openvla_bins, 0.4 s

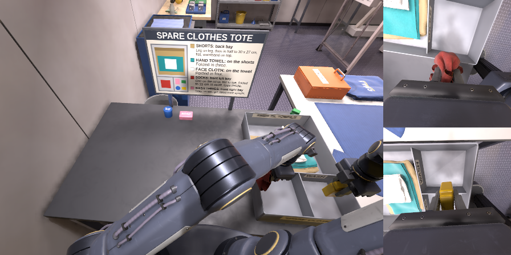R 522 220 608, 0 66 75, -1 75 -66, 30. L 290 177 633, 1 66 75, 0 75 -66, 21. Base. Head 0 49. Camera 785, 0 -66 -75

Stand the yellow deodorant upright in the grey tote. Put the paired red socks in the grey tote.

130 129 128 128 127 129 65 130 128 128 128 127 129 43 129 87 114 128 128
